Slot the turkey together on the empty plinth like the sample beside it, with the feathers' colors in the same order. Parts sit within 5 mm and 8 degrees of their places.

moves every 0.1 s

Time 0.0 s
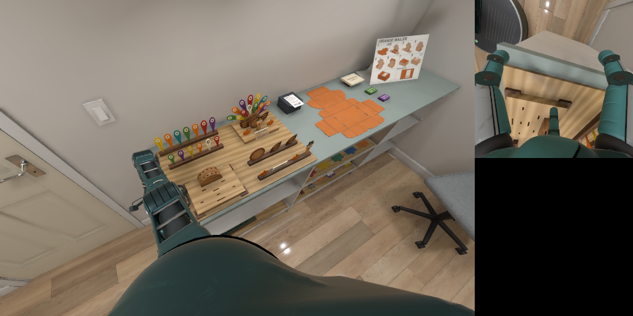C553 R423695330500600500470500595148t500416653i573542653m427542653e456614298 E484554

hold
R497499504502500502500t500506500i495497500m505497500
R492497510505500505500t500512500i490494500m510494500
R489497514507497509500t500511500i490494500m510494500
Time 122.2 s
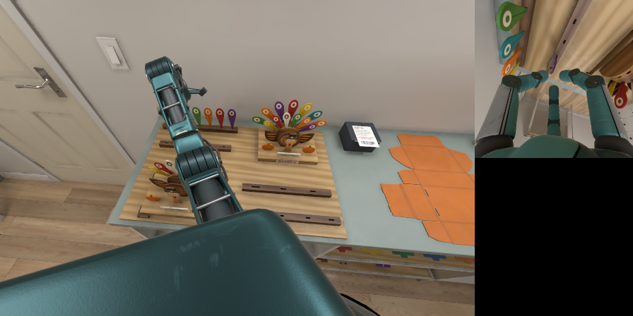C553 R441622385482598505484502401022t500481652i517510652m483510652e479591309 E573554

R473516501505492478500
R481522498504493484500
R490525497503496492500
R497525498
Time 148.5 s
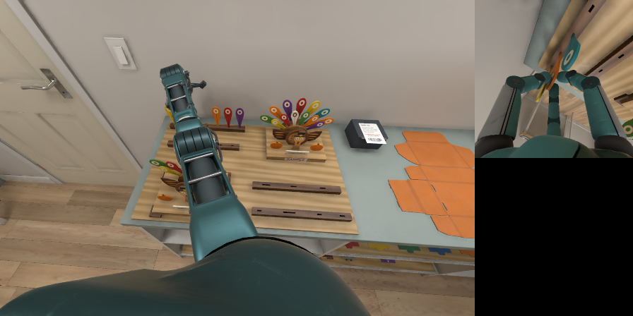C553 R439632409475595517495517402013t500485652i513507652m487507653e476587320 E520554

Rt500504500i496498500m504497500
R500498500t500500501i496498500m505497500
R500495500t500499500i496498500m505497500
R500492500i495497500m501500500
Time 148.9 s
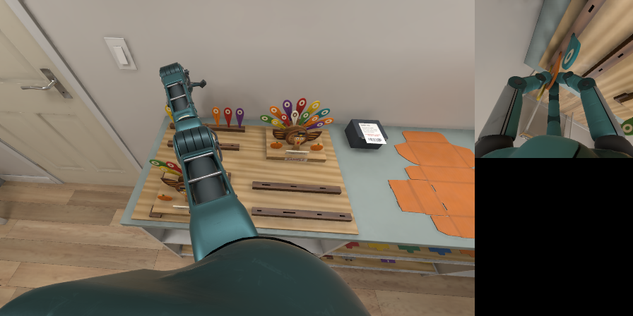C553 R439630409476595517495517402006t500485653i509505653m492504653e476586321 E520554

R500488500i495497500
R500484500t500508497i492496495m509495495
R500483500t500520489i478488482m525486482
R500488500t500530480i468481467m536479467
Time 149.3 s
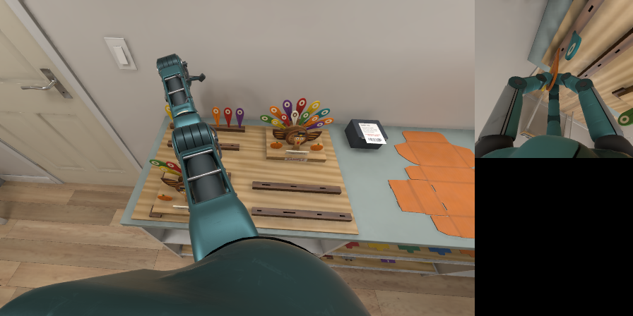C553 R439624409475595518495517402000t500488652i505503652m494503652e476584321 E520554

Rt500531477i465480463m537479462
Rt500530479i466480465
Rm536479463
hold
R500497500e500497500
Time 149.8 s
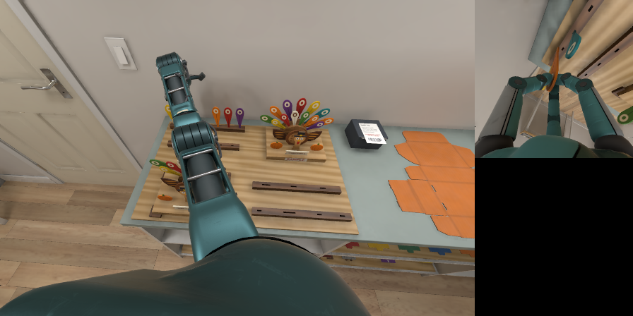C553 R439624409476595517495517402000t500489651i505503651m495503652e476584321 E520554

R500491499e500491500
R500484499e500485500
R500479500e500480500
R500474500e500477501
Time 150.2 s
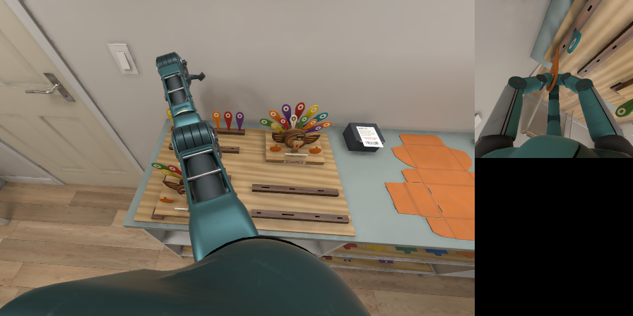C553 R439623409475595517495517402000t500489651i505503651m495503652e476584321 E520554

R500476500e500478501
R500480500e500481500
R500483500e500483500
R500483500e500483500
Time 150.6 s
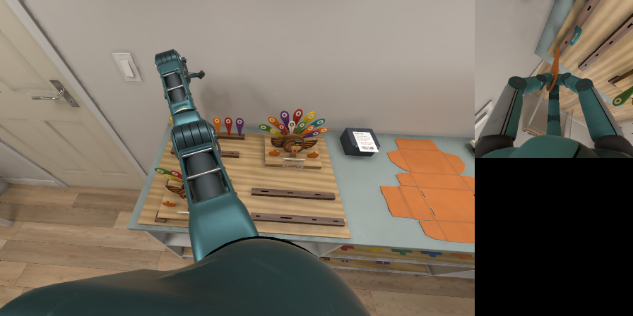C553 R439621409475595517495517402000t500489651i505503651m495503652e475583321 E520554

R500483500e501483500
R500483500e501483500
R501483499e501483500
R501480500e501481500
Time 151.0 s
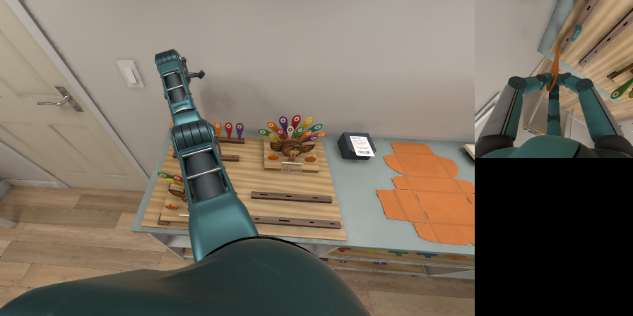C553 R439622409475595517495517402000t500489651i505503651m495503652e476583321 E520554

R500482500e500481500
R500482500e500481500
R500481500e500481500
R500481500e500482500
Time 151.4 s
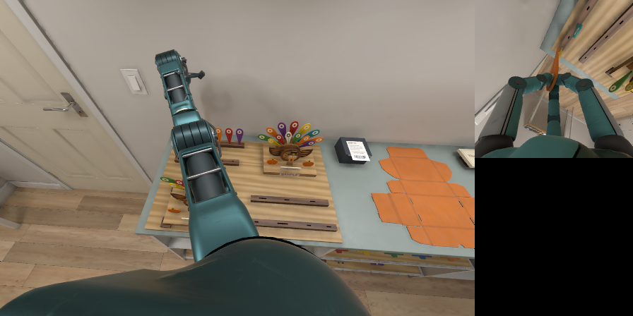C553 R439622409475595517495517402000t500489651i505503651m495503652e476582321 E520554

R500483499e500483500
R500487500e501483499
R500493500e501489499
hold
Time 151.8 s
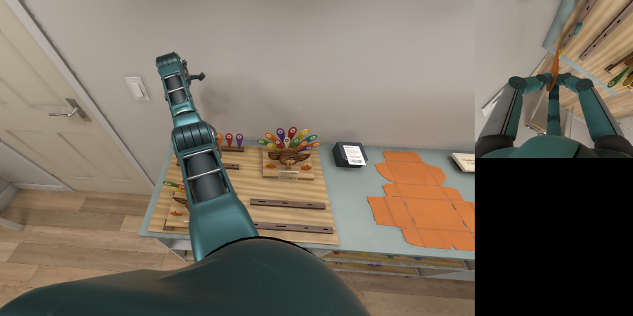C553 R439624409475595517495517402000t500489651i505503651m495503652e476584321 E520554

hold
hold
hold
R500500499
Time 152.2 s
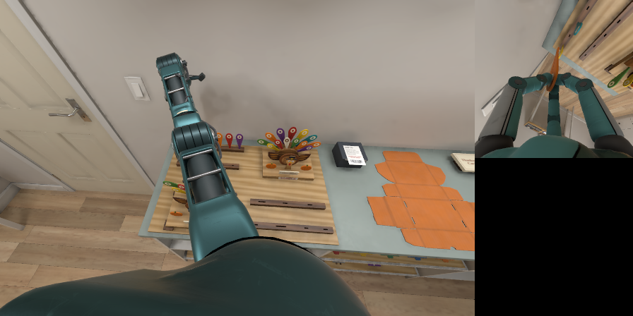C553 R439624409475595517495517402000t500489651i505503651m495503652e476584321 E520554

R496504494499500498500
R492510488497499496500
R487515481496499494500
R483520475495499491500
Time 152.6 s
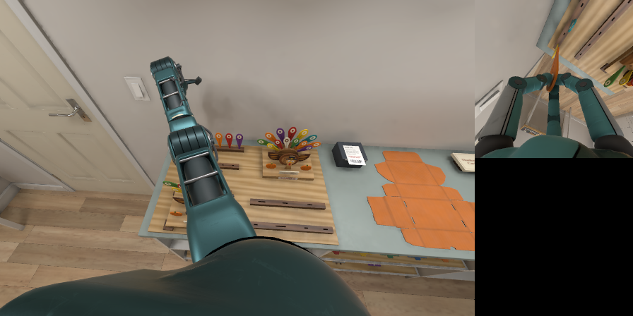C553 R436628404480597514497513401000t500489651i505503651m495503652e472586319 E520554

R481526466493498488500
R479529458492498485500
R479530452493499483500
R481529447494500481500
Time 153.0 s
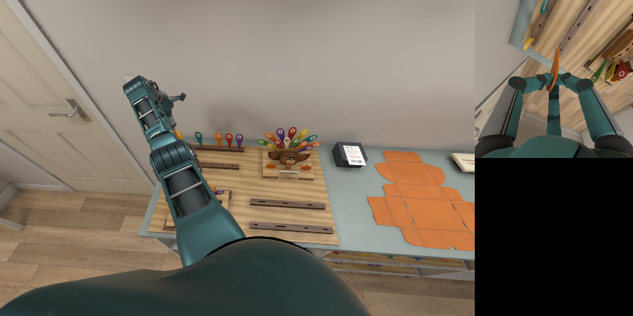C553 R428640386502600504501504400000t500489651i505503651m495503652e462593311 E520554

R485527444495501480500
R487524442496501480500
R491521444498501481500
R496518448500502482500
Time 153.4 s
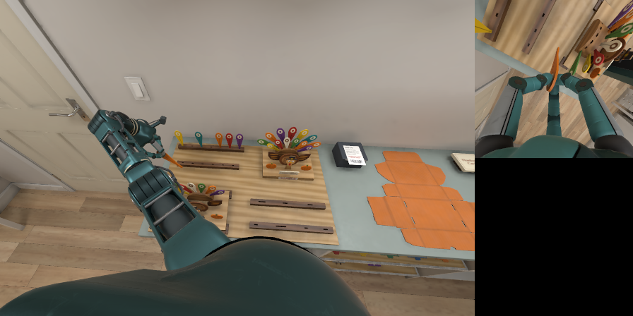C553 R423651361531595499500499400000t500489651i505503651m495503652e452603298 E520554

R501515456501502485500
R504513466501502488500
R507512478501501493500
R508510489500500496500
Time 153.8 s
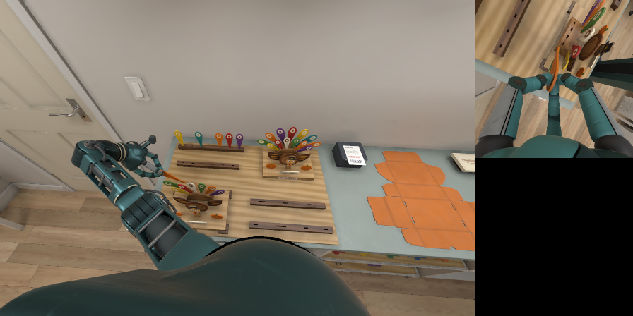C553 R426657346548588501497502400000t500489651i505503651m495503652e450611288 E520554

R506505496
R502501499
hold
hold
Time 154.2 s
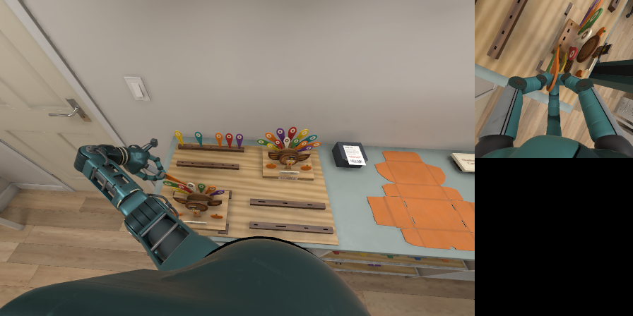C553 R427659344549587500497502400000t500489651i505503651m495503652e450613286 E520554

R503502498
R507505497
R508506497
R506505499
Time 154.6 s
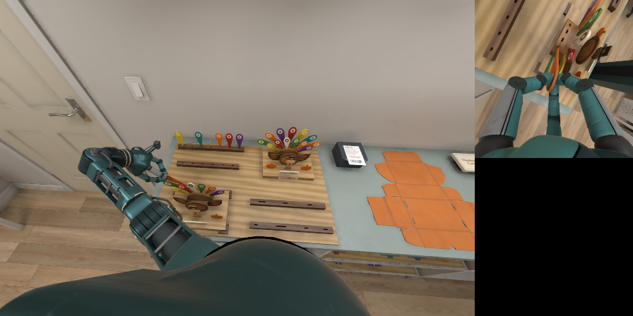C553 R429660343549587500497502400000t500489651i505503651m495503652e452616285 E520554

R505505500
R503504500
R502502500
hold
hold
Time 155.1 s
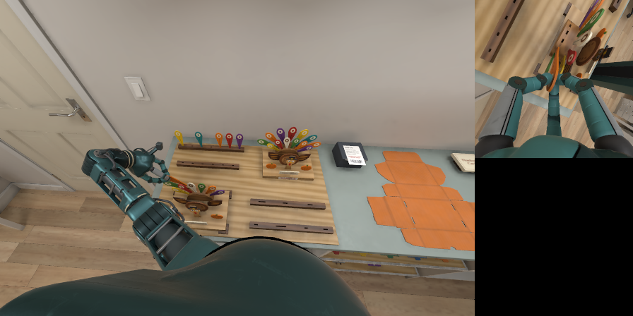C553 R431662344549587500497502400000t500489651i505503651m495503652e454617285 E520554

R506504502500503501500
R511508503499504502500
R512510502
R510508501499501501500
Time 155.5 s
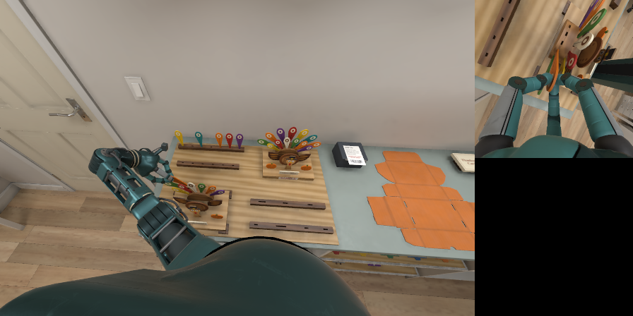C553 R434664344547588498494501400000t500489651i505503651m495503652e456619286 E520554

R506504500
hold
hold
R500501500t500516491i480489485m521488484
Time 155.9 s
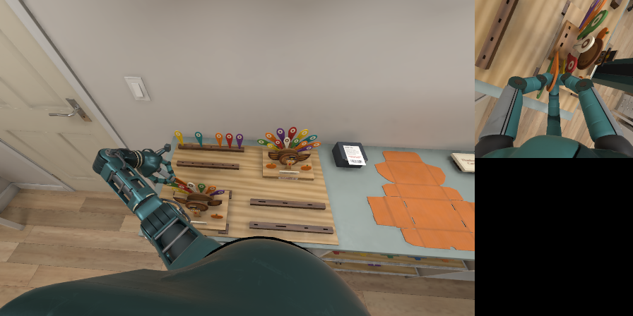C553 R435665345547588497493501400000t500489651i505503651m495503652e457620286 E520554

Rt500499500i499500500m501500500
R500500500i501500500m499500500
Rt500499500i501501500m499501500
R497497500t500499499i501501499m499501499
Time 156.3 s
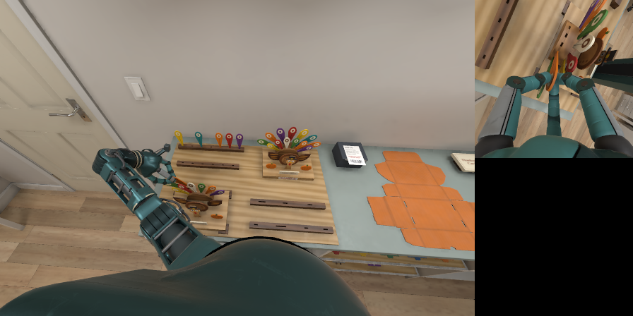C553 R435665344547588497493500400003t500486652i507504652m493504653e457619286 E520554

R494492501t500498499i502501499m499501499
R490484503t500493500i508504500m492505500
R489478506t500492501i509505501m490506501
R494472515500500501500t500495501m492504501
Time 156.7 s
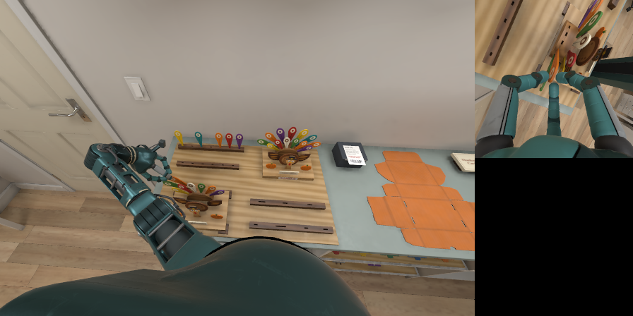C553 R431659346547588497493500400017t500480652i513507652m487508652e453615288 E520554

R502469525499499503500t500500501
R516474537499498504500t500503500
R529483545500498505500
R537490546500499505500
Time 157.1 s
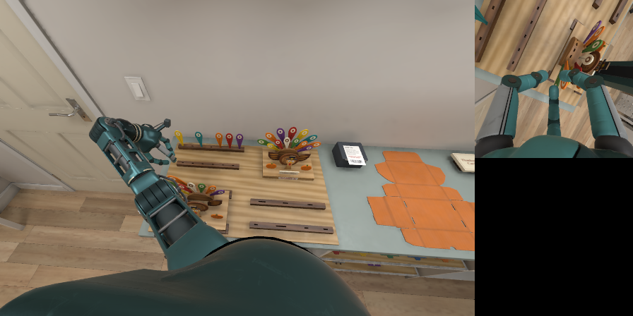C553 R437648361542591497495499400022t500480652i517510652m483510653e456608297 E520554

R541495544501499505500
R544499541503499505500
R546501539504499505500
R548502537504499505500
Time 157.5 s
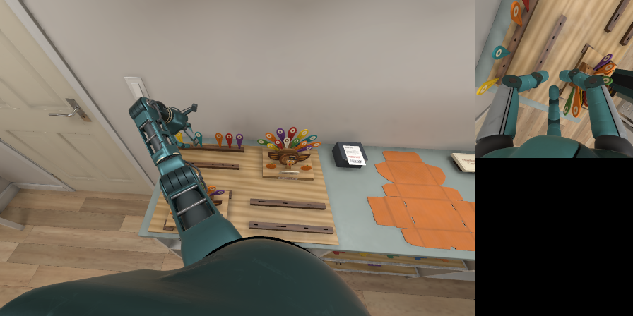C553 R455647380535594500497501400022t500481652i517510652m483510653e468607307 E520554

R550503534504499504500
R552504532505499503500
R552505530505500503500
R553508527506500503500
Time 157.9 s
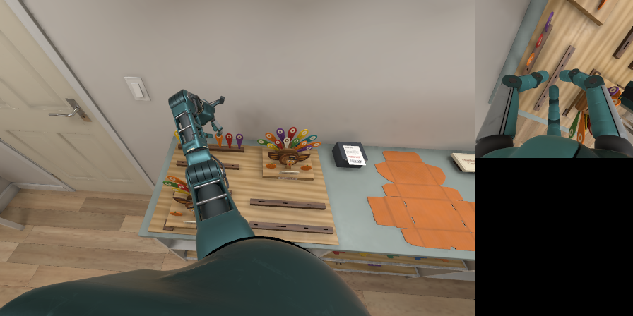C553 R474649393530595505497507400022t500481652i517510652m483510653e481608313 E520554

R552510524506500502500
R547515519506500502500
R538519514505501501500
R524523508
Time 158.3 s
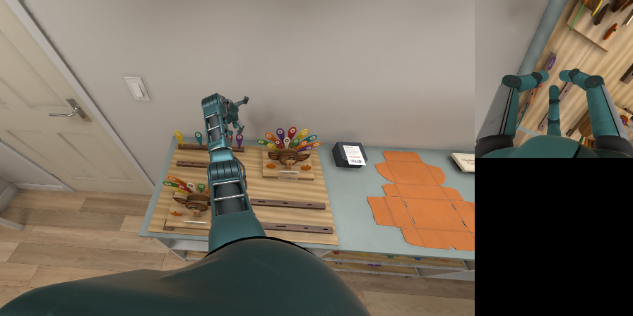C553 R497656404527595513496515401022t500481652i517510652m483510653e493610314 E520554

R511523505502500500500
R503523503
R501521501
R500516501
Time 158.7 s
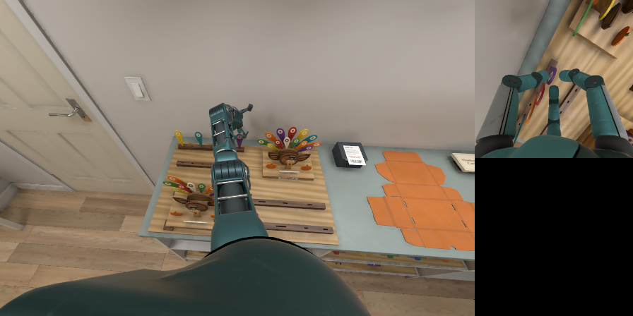C553 R501666406527595515496516401022t500481652i517510652m483510653e495610315 E520554

R500512501
R500506500
R500502500
hold
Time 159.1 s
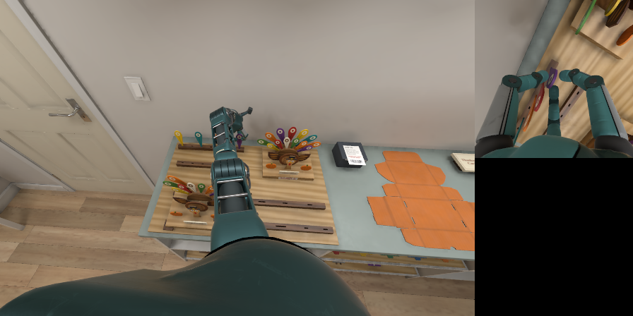C553 R500669406527595515496517401022t500481652i517510652m483510653e494609315 E520554

hold
R500501500t500502500i498499500m503498500
Rt500505500i496498500m505497500
hold
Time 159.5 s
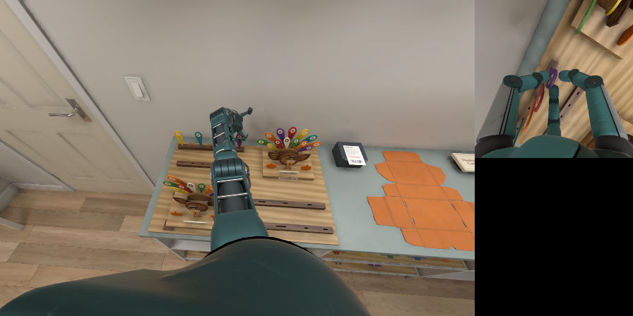C553 R500670406527595515496517401018t500483652i515509652m485509653e495609315 E520554

Rt500505500i496497500m505497500
Rt500505500i496497500m505497500
Rt500505500i496497500m505497500
R500498500t500499500i495497500m506497499
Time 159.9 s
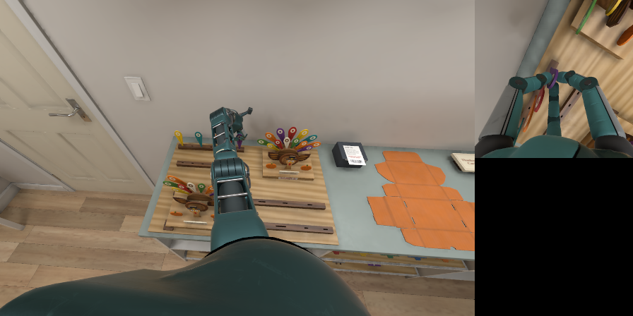C553 R500669406527595515496517401008t500488653i511506653m490506654e495609316 E520554

R500496500i495497500m506496499
R500492500t500509496i492495495m510494494
R500489499t500523488i478488483m523487482
R500485499t500532479i468481468m533481467
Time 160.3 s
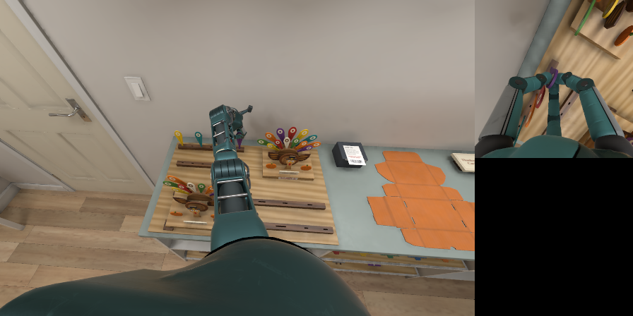C553 R500666406527595515496517401001t500488653i507504652m494503652e495609315 E520554

R499483498t500533476i466480465m535480464
R493488492497499498500i467481466
R485496485495499496500t500532477m534480466
R474500479494499495500
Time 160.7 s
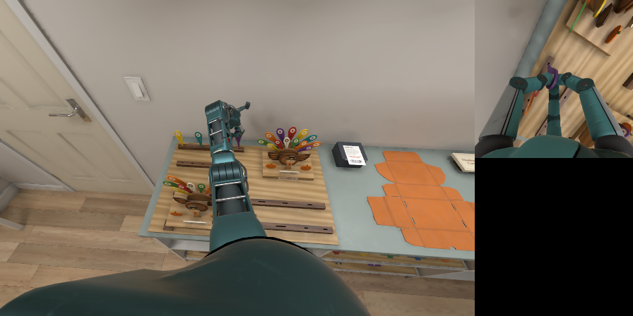C553 R497661403529595512497513401000t500489652i506503651m495503651e492611313 E520554

R466500475494498494500
R459498471494498492500
R454496466494499491500
R453492464495499491500
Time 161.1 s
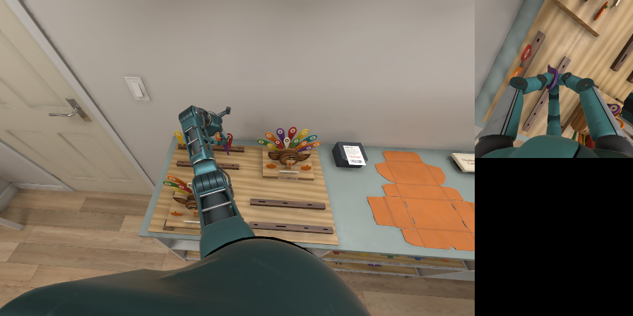C553 R480660389540592505501505400000t500489652i506503651m495503651e481615307 E520554

R454489463495499491500
R456487462496500491500
R458486461498501492500
R460485459499502493500
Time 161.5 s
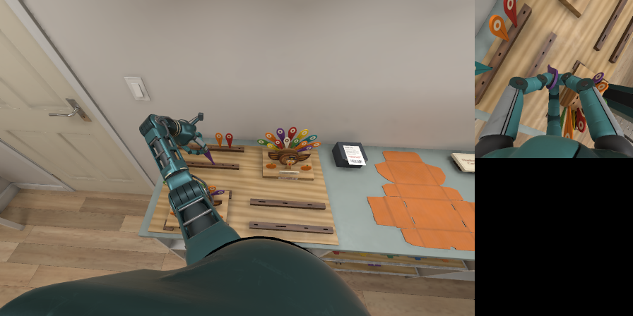C553 R462655372552586501502500400000t500489652i506503651m495503651e468616299 E520554

R462485458499502494500
R466486458500502495500
R470487461500502495500
R476491466500502496500
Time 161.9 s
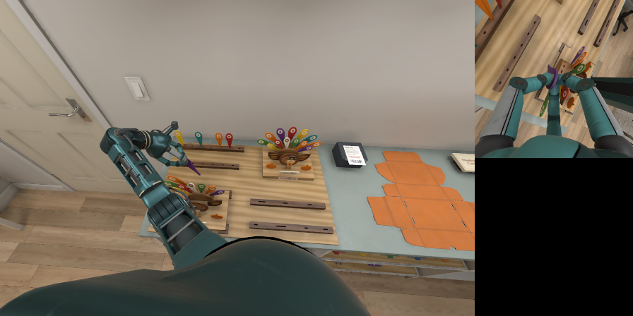C553 R447648353559581500499501400000t500489652i506503651m495503651e459617291 E520554

R483495472501502498500
R490501480
R496504488500501499500
R500503495
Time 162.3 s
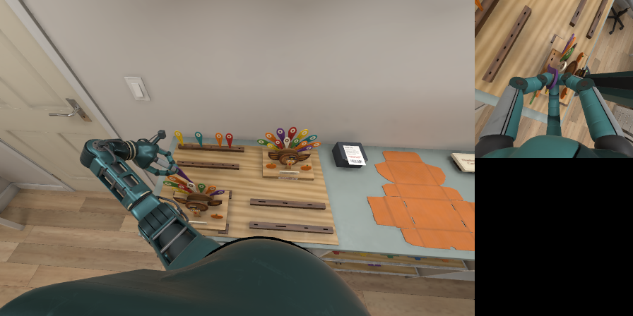C553 R442648344560580500497502400000t500489652i506503651m495503651e456619285 E520554

hold
Rm533480467
R500500500
R500501500
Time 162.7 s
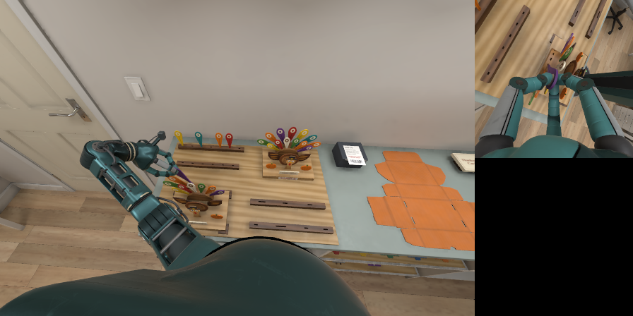C553 R442648343561580500497502400000t500489652i506503651m495503651e456619285 E520554

R501504500
R502507500
R503508500
R503508499
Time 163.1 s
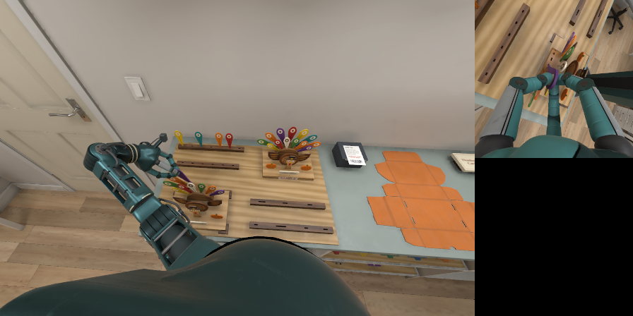C553 R443651343561579500497502400000t500489652i506503651m495503651e456620285 E520554

R502507499
R502505500
hold
hold
hold
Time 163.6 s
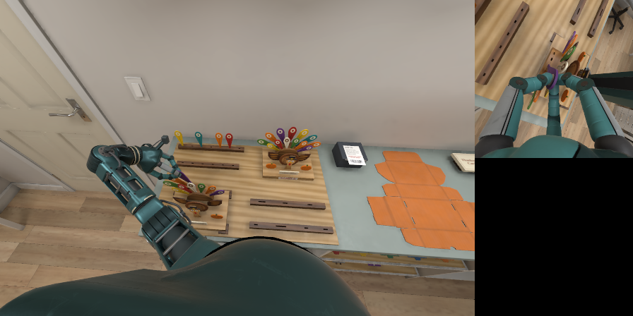C553 R443653343561580500497502400000t500489652i506503650m495503651e457621284 E520554

R504505501498500502500
R508510502497500504500
R509512502
R506510501t500532476m532480467
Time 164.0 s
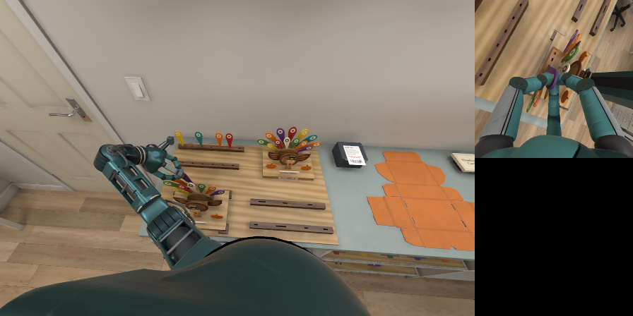C553 R445656344558581498497500400000t500489652i506503650m495503651e460623285 E520554

R503506500m532480467
Rm532480468
hold
hold
